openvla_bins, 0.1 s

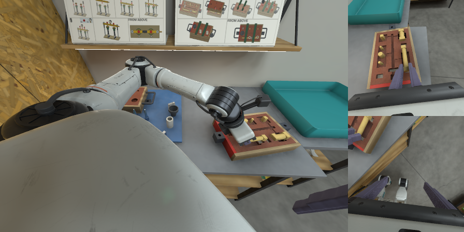R 303 226 199, 0 70 72, 61 57 -55, 128. L 275 89 454, 60 48 64, 16 70 -69, 19. Base. Head 52 46. Camera 467, 0 -70 -71

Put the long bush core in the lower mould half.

128 128 128 128 128 128 255 129 129 129 128 128 128 0 128 128 128 128 128
